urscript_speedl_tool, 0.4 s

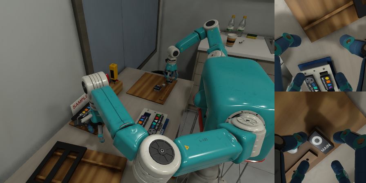R 251 695 1133, 0 100 0, 87 0 -49, 54, tips 0 -34 123, 33 0 123, 0 34 124, -34 0 124. L -131 511 449, 0 100 0, -100 0 -5, 76, tips 0 45 123, 44 0 123, 0 -45 123, -44 0 123. Base. Camera 757, 0 59 81, 100 0 0

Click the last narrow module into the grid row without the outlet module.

speedl(in_tool([0.006, -0.004, 0.050, 0.00, 0.00, -0.04]), a=5) # right
rq_move(151) # right
set_thumb([0.000, 0.003, -0.001]) # right
set_index([-0.003, 0.000, -0.001]) # right
set_middle([0.000, -0.003, -0.001]) # right
set_ring([0.004, 0.000, -0.001]) # right
speedl(in_tool([0.000, 0.000, 0.000, 0.00, 0.00, 0.00]), a=5) # left
rq_move(100) # left
set_thumb([0.000, 0.000, 0.000]) # left
set_index([0.000, 0.000, 0.000]) # left
set_middle([0.000, 0.000, 0.000]) # left
set_ring([0.000, 0.000, 0.000]) # left
set_base([0.000, 0.000, 0.000])
